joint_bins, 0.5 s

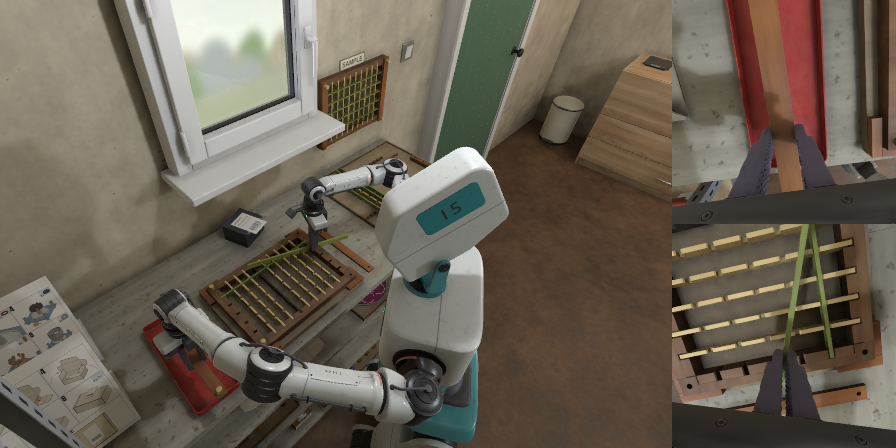R joints 91 61 -85 106 -88 95 5, 444 -305 97, 1 1 -100, 64 -77 0, 5. L joints 108 16 -125 48 -57 82 -6, 620 208 111, 0 0 -100, -50 -87 0, 29. Torso joints 314. Base. Camera 136 623 1147, 17 -70 -69, -96 -26 2

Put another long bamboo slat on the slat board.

123 196 134 150 128 129 156 1 128 128 128 128 128 128 128 1 128 128 128 128
